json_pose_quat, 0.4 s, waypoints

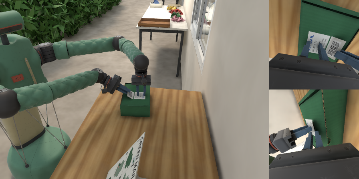R 791 268 102, 75 42 -50, -44 -24 -86, 10. L 864 308 91, 2 1 -100, -87 -49 -2, 28. Base. Camera 1380 -556 753, -46 71 -53, 84 55 0
{"right": {"position": [0.791, 0.268, 0.102], "rotation": [0.431, -0.747, 0.439, -0.252], "gripper": 0.010}, "left": {"position": [0.864, 0.308, 0.091], "rotation": [0.007, -0.862, 0.507, -0.006], "gripper": 0.028}, "base": [0.000, 0.000, 0.000]}

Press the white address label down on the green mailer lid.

{"right": {"position": [0.792, 0.267, 0.101]}, "left": {"position": [0.864, 0.307, 0.087], "rotation": [0.004, -0.862, 0.507, -0.005]}}
